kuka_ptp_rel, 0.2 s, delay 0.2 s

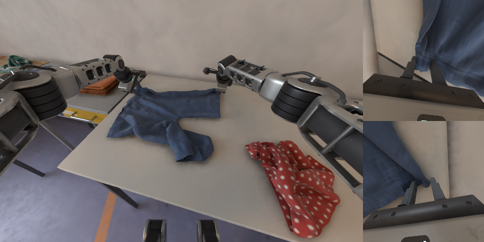R joints 81 11 -87 31 63 -57 -48, 729 -209 829, 53 -14 -84, 81 -21 55, 35. L joints 85 20 -98 32 98 -51 -93, 716 237 830, 47 -13 -87, -84 22 -49, 35. Torso joints 330. Base. Head 0 46. Camera 121 0 1205, 70 0 -72, 0 -100 0

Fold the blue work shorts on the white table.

R: PTP_REL {A1 -0.31, A2 0.03, A3 -0.49, A4 -0.12, A5 -1.66, A6 2.55, A7 1.37}
R: GRIP(35.5)
L: PTP_REL {A1 -0.55, A2 0.00, A3 0.53, A4 0.00, A5 -0.50, A6 2.80, A7 -0.05}
L: GRIP(36.0)
